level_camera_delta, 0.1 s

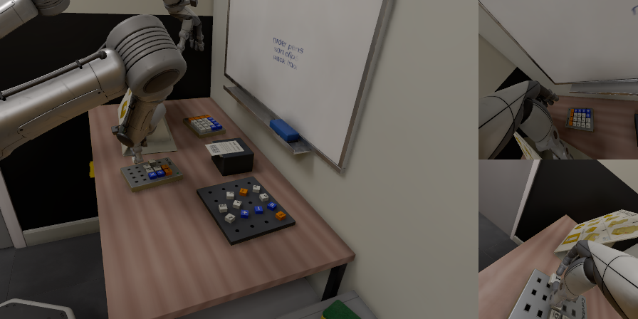R -285 561 909, -3 100 3, -47 -4 88, 6, tips 17 35 123, 19 66 124, 7 48 71, -11 45 64. L -142 265 1132, 0 100 0, -38 0 -92, 104, tips 9 10 133, 25 -112 135, 6 -113 135, -11 -113 131. Base. Camera 1379, 4 51 86, 100 -8 0

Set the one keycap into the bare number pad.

R500513500500500500494t500503499i500496499m500500500r500500500 L501500500500500500500 B500500500
